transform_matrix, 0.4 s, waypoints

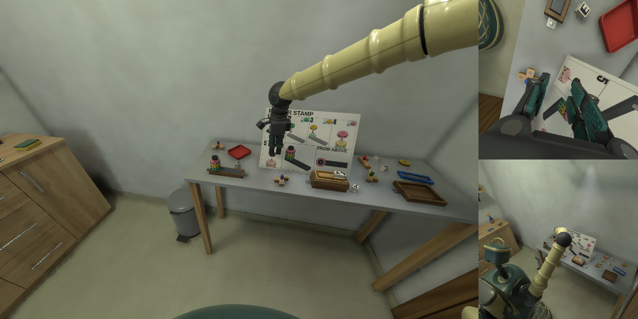R 754 -113 950, 15 -5 -99, 99 -3 16, 41. Camera 138 5 1316, 81 5 -58, 6 -100 0
matrix: 0.038 0.987 0.155 0.754 0.998 -0.031 -0.047 -0.113 -0.041 0.156 -0.987 0.950; gripper: 0.041

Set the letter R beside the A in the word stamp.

matrix: -0.050 0.967 0.251 0.792 0.989 0.012 0.150 0.032 0.142 0.256 -0.956 0.957; gripper: 0.046
